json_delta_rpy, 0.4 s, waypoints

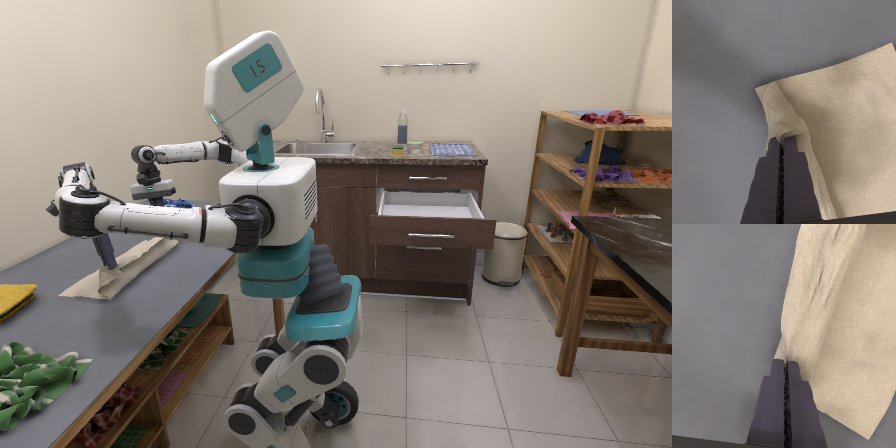R 483 -140 861, -10 2 -99, 99 14 -9, 2. L 491 132 861, -10 -2 -99, 97 -21 -10, 2. Base. Camera -286 1062 1351, 13 -93 -35, -99 -13 -2

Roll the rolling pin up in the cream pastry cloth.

{"right": {"position": {"x": 11.3, "y": -4.3, "z": -7.4}, "rotation": {"roll": -1.2, "pitch": 0.4, "yaw": 0.0}, "grip": 0.00}, "left": {"position": {"x": 11.1, "y": 2.2, "z": -7.3}, "rotation": {"roll": 1.2, "pitch": 0.0, "yaw": 0.1}, "grip": 0.00}}
